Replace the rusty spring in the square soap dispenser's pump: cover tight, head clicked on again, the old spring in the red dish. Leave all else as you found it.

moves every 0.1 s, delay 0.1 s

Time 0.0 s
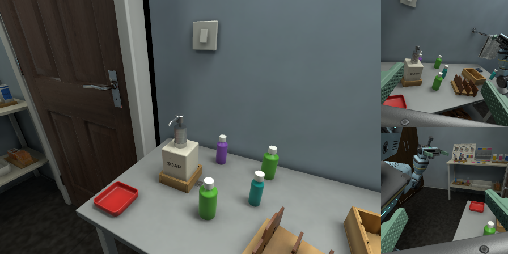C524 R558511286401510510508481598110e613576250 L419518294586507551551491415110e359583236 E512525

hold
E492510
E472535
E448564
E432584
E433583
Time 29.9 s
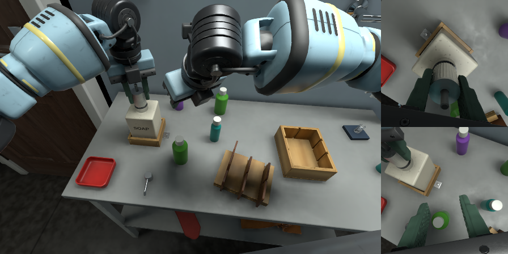C549 R494576339475587543586500551043e584537309 L463588353500600500584500554034e418548292 E492550

L500500501500445500500
L500500501500445499500
L499501501500446499500
L499501501500446500500
L499501501500445500500
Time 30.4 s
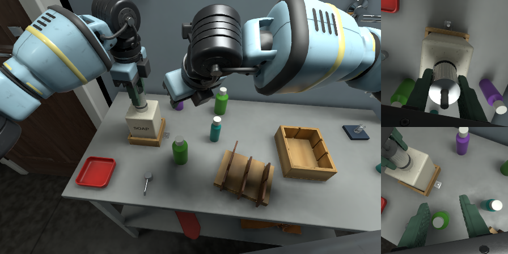C549 R494576339475587543586500551043e584537309 L463588353500600500498500600034e419550292 E492550

L499501500501449500500
L499501500500468500500
hold
hold
L500501500500500500500
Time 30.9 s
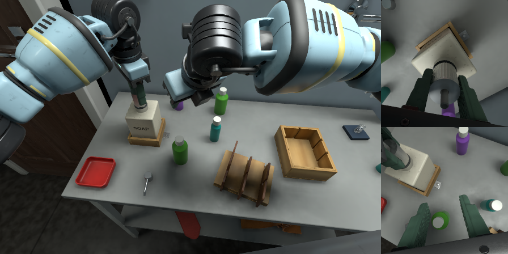C549 R494576339475587543586500551043e584537309 L463588353500600500443500582034e419551292 E492550

hold
L499501500500501500510
L499501500500502500508
L500501500500507500500
L501500500501525500500
L501499500501544500500
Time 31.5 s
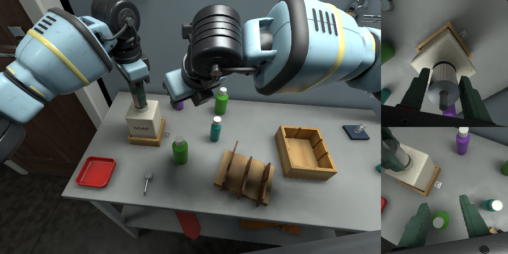C549 R494576339475587543586500551043e584537309 L463589353500600500451500587042e419551292 E492550

L500499500500552500500
L499500501500553500500
L500500501500553500500
L500500500500554501500
L500499499500554500500
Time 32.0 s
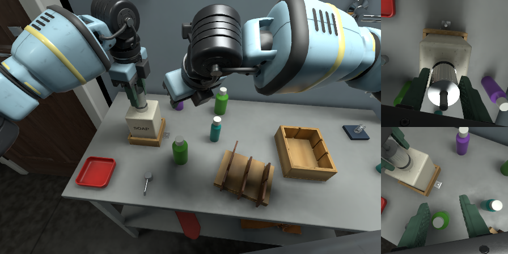C549 R494576339475587543586500551043e584537309 L463588353500600500544500590042e418548292 E492550

L500500500500553500500
L500500500500553500500
L501500500500554500500
L500500500500554500500
L500500500500554500500
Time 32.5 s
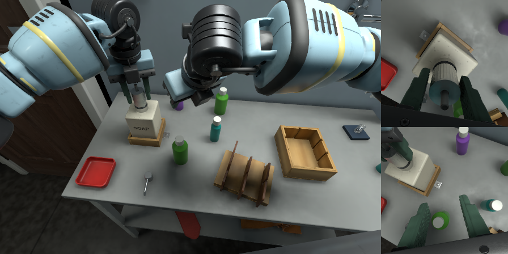C549 R494576339475587543586500551043e584537309 L463588353500600500600500510042e417546292 E492550

L500500500501554500500
L500500500501553500500
L500500500500553500500
L500500500500554500500
L500500500500554500500
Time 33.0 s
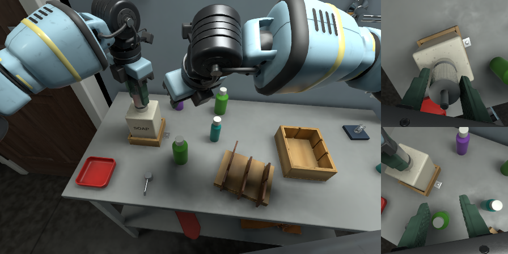C549 R494576339475587543586500551043e584537309 L463588353500600500561500421042e417544292 E492550

L499500500500553500500
L500500500500553500500
L500500501500554500500
L500500501500554500500
L500500500501553500500
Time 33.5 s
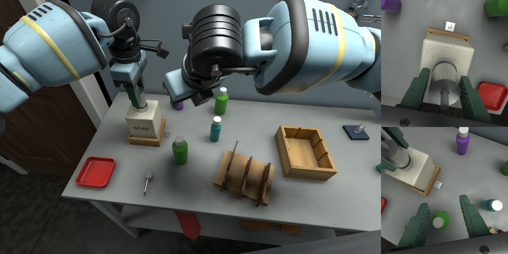C549 R494576339475587543586500551043e584537309 L463588353500600500465500406042e417543292 E492550

L500500499501553501500
L500500500500554501500
L500499500500554500500
L500499500500554500500
L500500500500553500500
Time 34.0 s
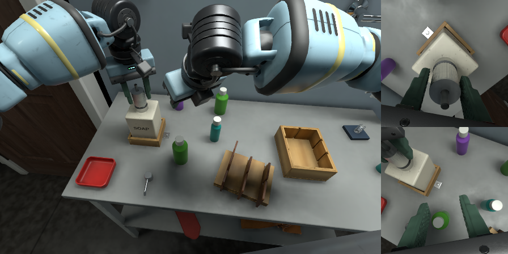C549 R494576339475587543586500551043e584537309 L463588353500600500402500479042e416542292 E492550

L501500500500550500460
L500500500500533501460
L500500500500511501465
L500500500500482500500
L500500500500458500500
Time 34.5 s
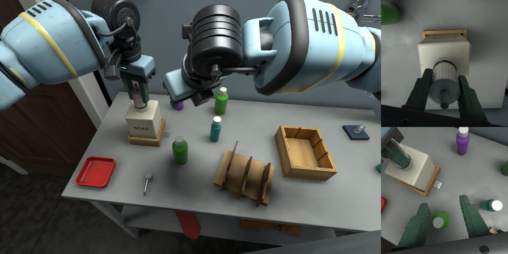C549 R494576339475587543586500551043e584537309 L463588353500600500406500534034e416541292 E492550

L500500500500447500500
L500499500500446500500
L500499500500446500500
L500499500500445499500
L500499500500445499500e500505500
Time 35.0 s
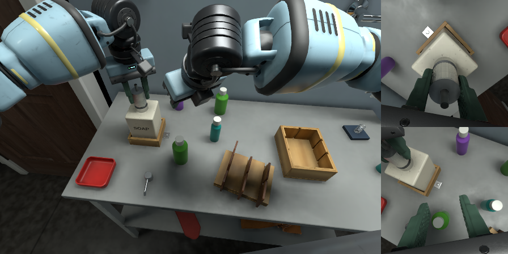C549 R494576339475587543586500551043e584537309 L463588353500600500426500433034e416542292 E492550

L500499500500446500500
L500499500500446499500
L500499500500446499500
L500499500500446500500
L500499501500445500500
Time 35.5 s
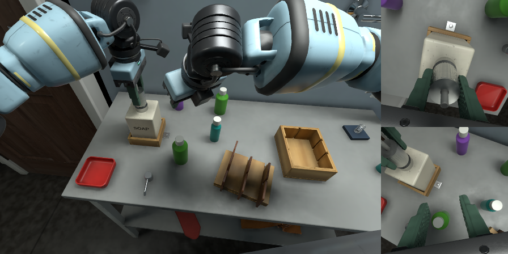C549 R494576339475587543586500551043e584537309 L463588353500600500509500400034e417544292 E492550

L500498501500445499500
L500498501500446500500
L500498501500446500500
L500498500501445500500
L500498500501445500500
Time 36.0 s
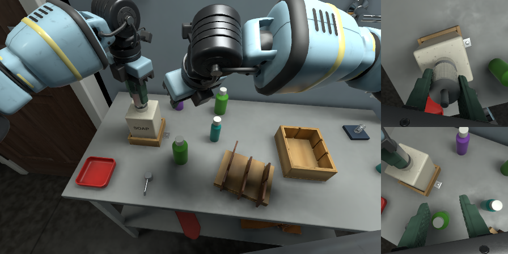C549 R494576339475587543586500551043e584537309 L463588353500600500590500456034e417545292 E492550

L500498501500446499500
L500498501500446500500
L500498501500446500500
L500498501501445500500e502506500
L500498500501445500500
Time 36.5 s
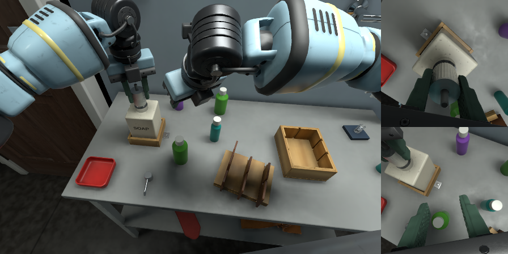C549 R494576339475587543586500551043e584537309 L463588353500600499584501554034e418547292 E492550

L500497501501446499500
L500497501500446499500
L500497501500446500500
L500497500501446500500
L500498500501445500500
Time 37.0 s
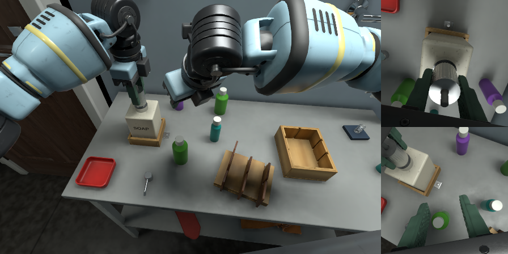C549 R494576339475587543586500551043e584537309 L463587353500600500488500599034e419549292 E492550

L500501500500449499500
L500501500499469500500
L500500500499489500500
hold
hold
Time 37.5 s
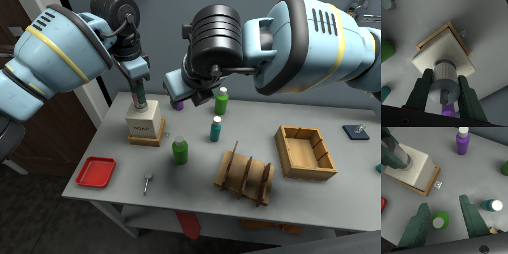C549 R494576339475587543586500551043e584537309 L463587353500600500442500582034e419550292 E492550

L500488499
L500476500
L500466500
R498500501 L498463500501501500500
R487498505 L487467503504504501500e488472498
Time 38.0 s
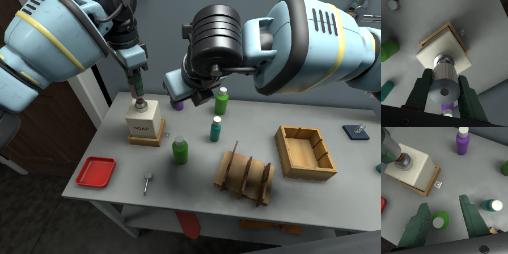C549 R494576339475587543586500550043e583537309 L463574353500600501443499582035e420543293 E492550

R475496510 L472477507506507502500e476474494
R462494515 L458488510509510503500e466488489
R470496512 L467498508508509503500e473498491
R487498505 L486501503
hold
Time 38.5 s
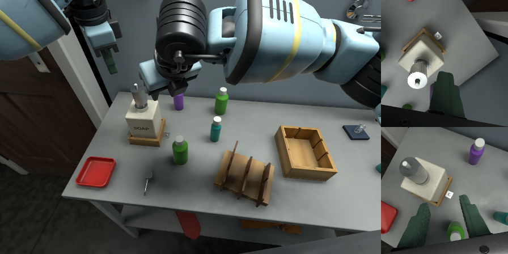C549 R481574344475587543586500551043e571536311 L449568357497599512455488588000e409536289 E492550

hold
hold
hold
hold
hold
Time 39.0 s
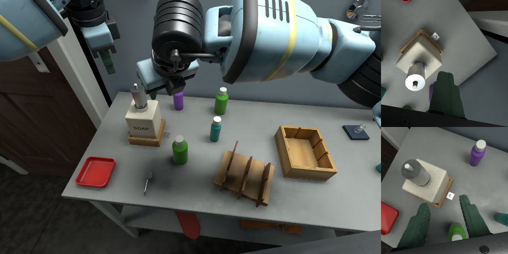C549 R481574344475587543586500551043e571536311 L449568357496599512455487588000e408536289 E492550

R506501497 L509502498497500498540
R512502495 L518505496495499496540
R514502495 L522506495494499495540
R512502495 L522506495494499495532
L521508495494499495500
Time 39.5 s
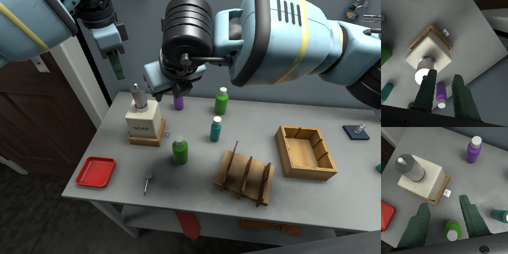C549 R486574342474587543586500550043e576536310 L456569355502600505453497588038e414537291 E492550

R502501499 L519513495494499495500
R500500500 L513522497
L507529498
L504527499
L502520500
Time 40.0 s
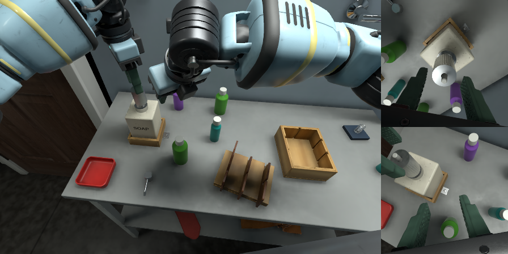C549 R487575342475587543586500551043e576536310 L464580353507600498452505588048e417544292 E492550

L501515500
L500512500
L500506500
L500502500
hold
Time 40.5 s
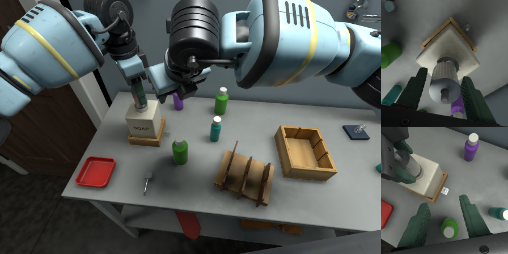C549 R487575342475587543586500551043e576536310 L464586353507600499452505588048e416547292 E492550

L500500500499500500460
L500500500499500500460
L500500500500500500460
L500500500500500500466
hold
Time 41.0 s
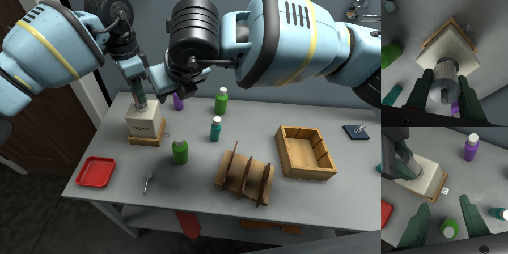C549 R487575342475587543586500551043e576536310 L464587353507600498452505588034e417547292 E492550

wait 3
L499492500501500504500
L498483500502500507500
L499474500502500506500
R499499500 L498469500
R492494503 L490465503502500500500
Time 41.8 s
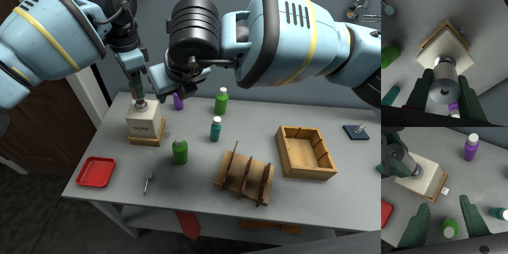C549 R487575342475587543586500551043e576536310 L464578353500600500452500588034e419540292 E492550

R483489507 L480466505505500500500
R472489512 L464480509509500501500
R465491515 L451496511512500502500
R463496515 L445503513513499501500
R465500514 L446503513514500501500
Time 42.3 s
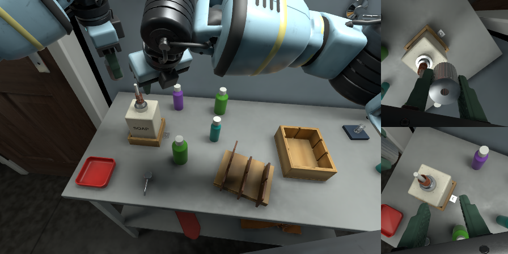C549 R474570348475587543586500551043e560534311 L446568358498599515452486587034e403537287 E492550

R473503512 L448502513514500502500
R482503508 L450501512513500502500
R492502504 L460501510510500502500
R498500501 L472501507507500501500
L486500503504500501500
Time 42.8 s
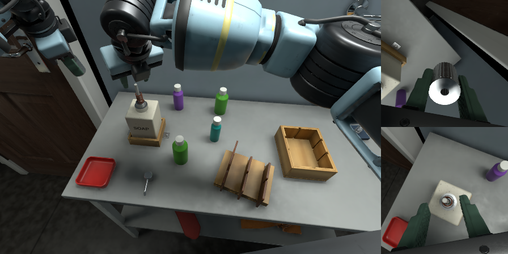C549 R463571352475587543586500551043e551534311 L421569364496593537453466581034e388541278 E492550

hold
L500500500
hold
R500503500500500500493
R499514502
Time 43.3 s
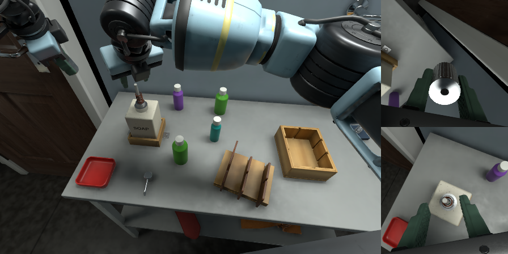C549 R463571352474587543586500551042e551534311 L418569365495592539453464580034e387541277 E492550

R498525505
R498528506
R498527505
R499522504
R499517502
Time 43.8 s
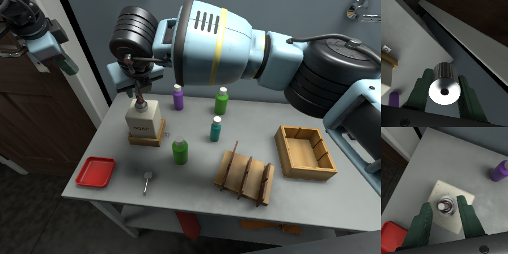C549 R462584355475587543586500551036e550542311 L418569365495592539453464580034e387541277 E492550

R499509501
hold
hold
R500500500500500499475
hold
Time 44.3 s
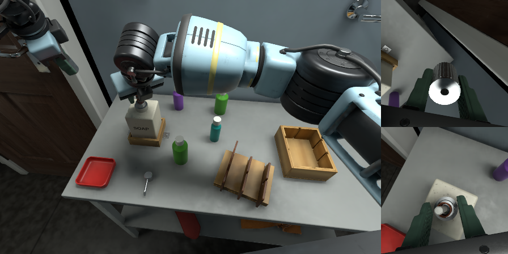C549 R462587355475587543586500550032e549543310 L418569365495592539453464580034e387541277 E492550

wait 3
R501500500500500500493
hold
hold
R500487500500500500500
R500474500
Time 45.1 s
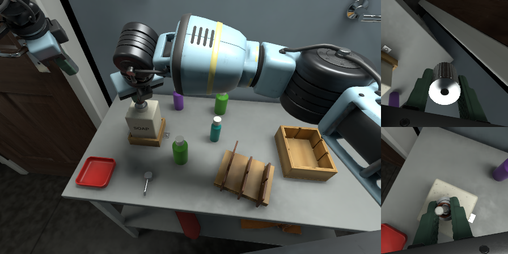C549 R462587355475587543586500551017e549542310 L418569365495592539453464580034e387541277 E492550

R501462500
R498458497
R489463485500497500500
R479474470500494500500e489481496
R472485460500493500500e485486495
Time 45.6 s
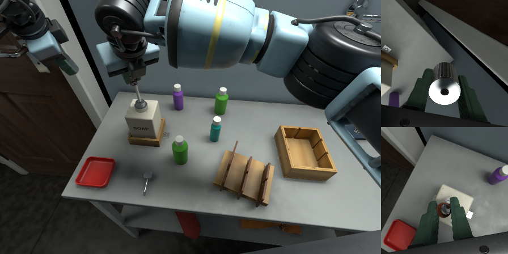C549 R459568351473587542585500553017e546531309 L418569365495592539453464580034e387541277 E492550

R469492456500492500500e480494495
R469501455499492500500e479499494
R470507457500492500500e480503494
R473520462500491500500e482509495
R479537468499490500500
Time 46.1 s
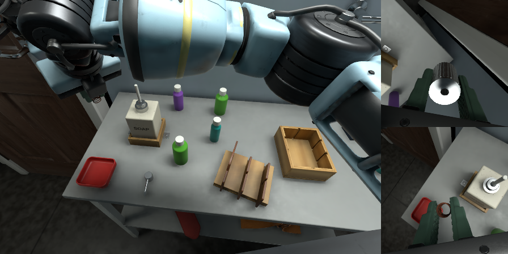C549 R442567327468587538576500565017e535532307 L418569365495592539453464580034e387541278 E492550

R485543478500491500500
R490551485500492500500
R491553488500492500500
R492552488500491500500
R492551488500492500500
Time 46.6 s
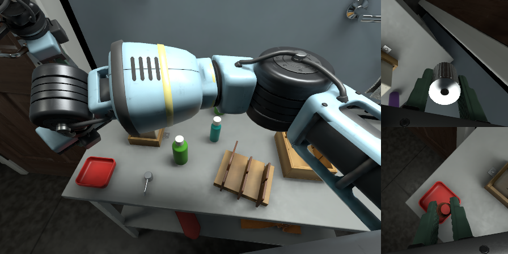C549 R435593317462587532564500577017e532546306 L418569365495592539453464580034e387541277 E492550

R493549489500493500500
R494540491500494500500
R496528493500495501500
R498514497
hold
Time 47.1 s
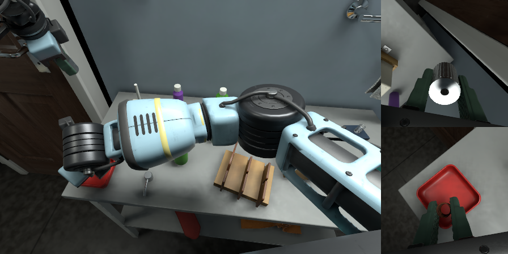C549 R432614312459587527555500584017e530557303 L418569365495592539453464580034e387541277 E492550

hold
hold
R494507505
R488514510
R490519508
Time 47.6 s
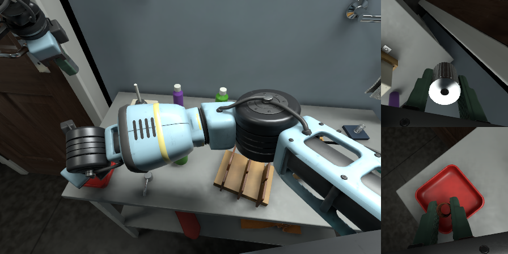C549 R429618314459587527555500584017e528559302 L418569365495592539453464580034e387541277 E492550

R495519504500500500500
R499515502
R500510500
R500505500
hold
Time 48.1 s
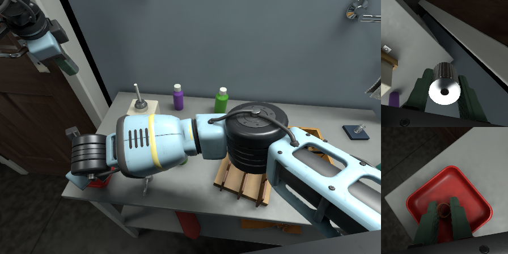C549 R428624316459587527555500584017e526562300 L418569365495592539453464580034e387541277 E492550

hold
R500501500500500500511
R501498499
R504485497
R509471496500500500520
R517461498500503500500e516475514
